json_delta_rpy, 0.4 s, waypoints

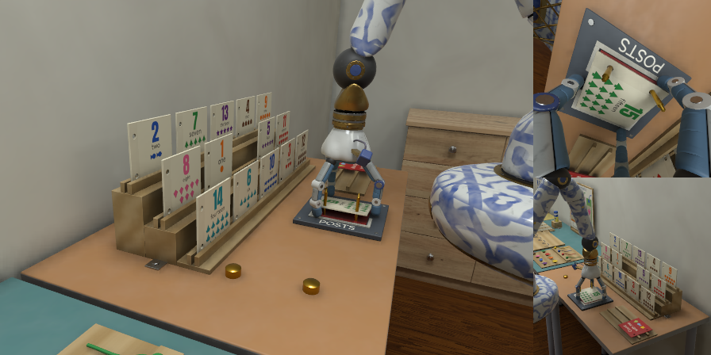R 386 1 28, -1 -1 -100, 100 -1 -1, 116, tips 0 -68 147, 55 31 147, -59 32 148. Base. Camera 277 701 301, 34 -89 -31, -93 -37 5

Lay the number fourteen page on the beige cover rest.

{"arm": {"position": {"x": 1.6, "y": 2.7, "z": 33.5}, "rotation": {"roll": -0.5, "pitch": 0.4, "yaw": 0.0}, "grip": 0.83, "thumb": {"thumb_x": 0.0, "thumb_y": 4.6, "thumb_z": -1.0}, "index": {"index_x": 2.9, "index_y": 2.9, "index_z": -0.9}, "middle": {"middle_x": 0.5, "middle_y": 1.5, "middle_z": -1.0}}, "base": {"forward": 0.0, "left": -0.2, "turn_left": 0.0}}
